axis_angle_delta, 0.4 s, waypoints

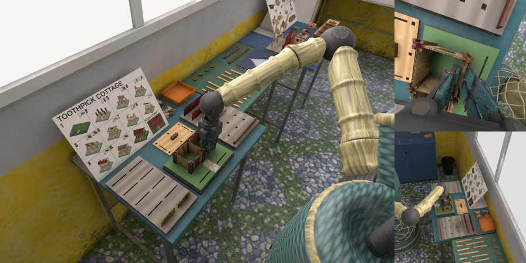R 605 -182 84, 0 -2 -100, -100 -10 0, 17. Camera 193 370 890, 45 -52 -72, -74 -68 3

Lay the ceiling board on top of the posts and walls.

position: 0.0 0.0 2.0; gripper: 2.9
